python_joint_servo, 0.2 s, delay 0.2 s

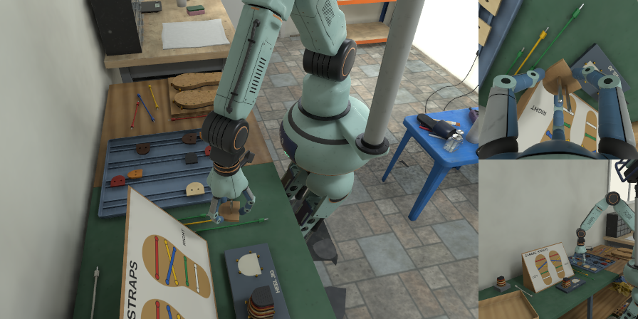R joints -39 31 110 -5 35 -57, 359 293 133, 0 0 -100, -17 99 0, 49, tips 0 -32 146, 29 16 146, -28 17 146. Torso joints 311. Base. Camera 460 800 797, -18 -70 -69, -97 24 0
arm.servo_j([-0.672, 0.535, 1.927, -0.090, 0.615, -0.996])
arm.gripper.move(0.049)
arm.move_thumb(0.000, -0.032, 0.146)
arm.move_index(0.029, 0.016, 0.146)
arm.move_middle(-0.028, 0.017, 0.146)
torso.move(0.311)
base.move(0.000, 0.000, 0.000)

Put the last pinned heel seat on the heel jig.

arm.servo_j([-0.816, 0.610, 1.798, -0.080, 0.670, -1.068])
arm.gripper.move(0.035)
arm.move_thumb(0.000, -0.013, 0.139)
arm.move_index(0.004, 0.002, 0.135)
arm.move_middle(-0.004, 0.004, 0.135)
